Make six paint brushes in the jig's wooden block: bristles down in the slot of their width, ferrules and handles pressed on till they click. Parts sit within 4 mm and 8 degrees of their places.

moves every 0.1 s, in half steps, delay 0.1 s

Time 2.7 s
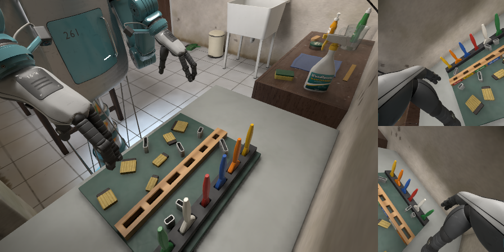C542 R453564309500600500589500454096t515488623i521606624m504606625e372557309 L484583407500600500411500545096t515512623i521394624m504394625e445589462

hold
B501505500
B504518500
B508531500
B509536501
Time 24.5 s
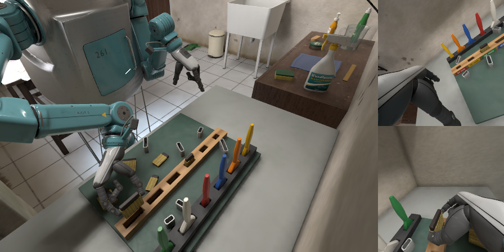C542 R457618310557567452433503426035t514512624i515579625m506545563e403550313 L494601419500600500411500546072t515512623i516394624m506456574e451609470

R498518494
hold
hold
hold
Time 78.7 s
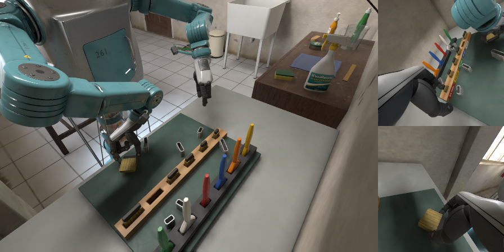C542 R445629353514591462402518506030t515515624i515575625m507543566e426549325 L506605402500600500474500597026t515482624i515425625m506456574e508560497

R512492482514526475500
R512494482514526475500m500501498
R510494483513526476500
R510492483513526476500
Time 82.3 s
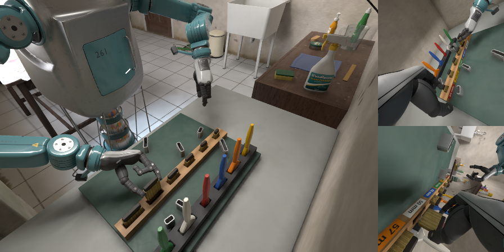C542 R468621325569545443563500577030t516515624i515575625m507545563e356568320 L506605402500600500474500597026t515482624i515425625m506456574e508560497

hold
hold
hold
R503502500498500504500
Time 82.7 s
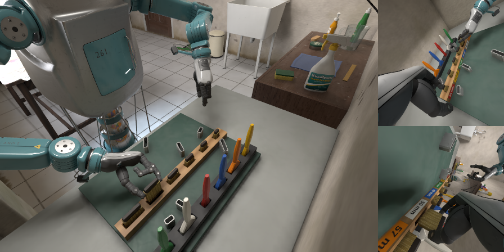C542 R468621325569545443563500577030t516515624i515575625m507545563e356569320 L506605402500600500474500597026t515482624i515425625m506456574e508559497

R506504501496498505500
R504508499495498503500
R502516499
R500520500
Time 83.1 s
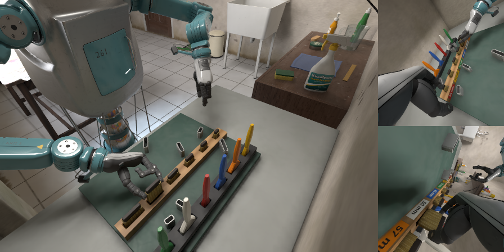C542 R469623325569545443563504578030t516515624i515575625m507545563e358569320 L506605402500600500474500597026t515482624i515425625m506456574e508559497

R500524500
R500520500
R500516500
R500512500
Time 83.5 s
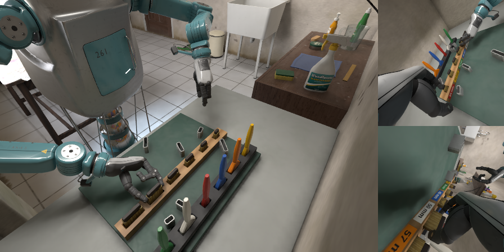C542 R469627325568545443563504578030t516515624i515575625m507545563e358572321 L506605402500600500474500597026t515482624i515425625m506456574e508559497

R500508500
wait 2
R500500500
hold
Rt500512498i501488498
R500502500t500504500i500496500
R500504500t500499500i500501500
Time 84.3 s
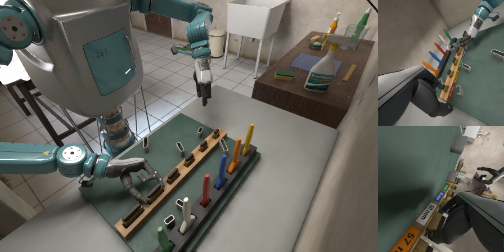C542 R469628325569545443563504578031t516515624i515575625m507545563e358573322 L506605402500600500474500597026t515482624i515425625m506456574e508559497

Rt500499500i500501500
Rt500499500i500502500
Rt500498500i500502500
Rt500496500i500505500m500499502
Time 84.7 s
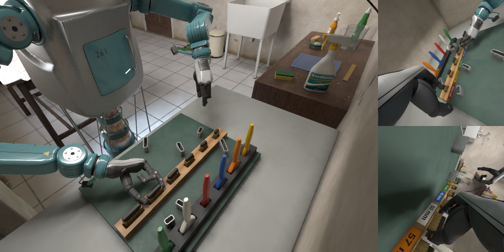C542 R469629325568545443563504578034t516512624i515578626m507545563e358574322 L506605402500600500474500597026t515482624i515425625m506456574e508559497

Rm500499505
Rt499499500m500500506
Rm500500506
Rm500500506
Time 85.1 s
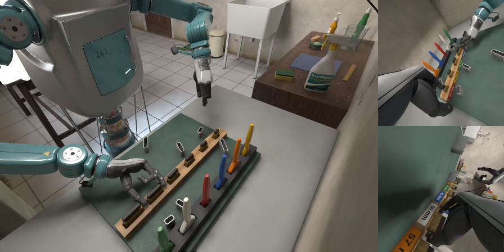C542 R469629325568545443563504578039t515510624i515582625m507545569e358574322 L506605402500600500474500597026t515482624i515425625m506456574e508559497

Rt500501500m500499505
hold
hold
R498490497 L511500512
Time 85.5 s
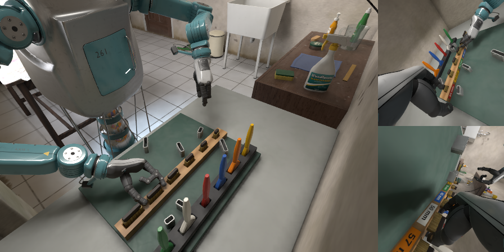C542 R469629325569545443563504578038t515510624i515582625m507544574e358574322 L506605402500600500474500597026t515482624i515425625m506456574e508559497

R497478495 L524500527
R498468494 L536500545
R500462497501500502500t500503500i500497500 L547500557
R505460494507502507500t500508500i500495500 L557500565
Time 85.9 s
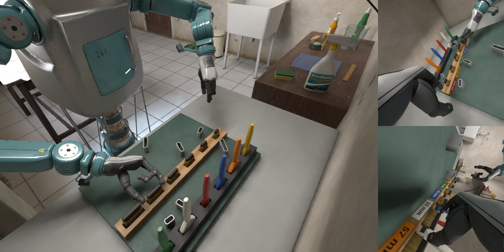C542 R468623324568545443563504578037t515511624i515582625m507544574e357568319 L513605410500600500474500597026t515482624i515425625m506456574e507558506

R511466488514504512500t500510500i500495500 L561500570
R515482480520506518500t500504500i500495500 L555500564
R516496477525508522500t500503500i500495500 L543500551
R517504476529510524500t500501500i500497500 L524500527
